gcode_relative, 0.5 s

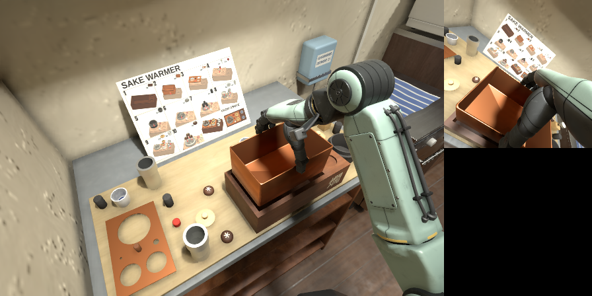R 229 -427 209, 0 1 -100, 39 -92 -1, 115, tips 19 -17 144, 27 134 143, 5 134 145, -16 134 142. Base. Camera 391 -29 651, -3 -69 -72, -99 11 -7

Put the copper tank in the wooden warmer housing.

G91 G1 X-0.8 Y0.5 Z-24.9
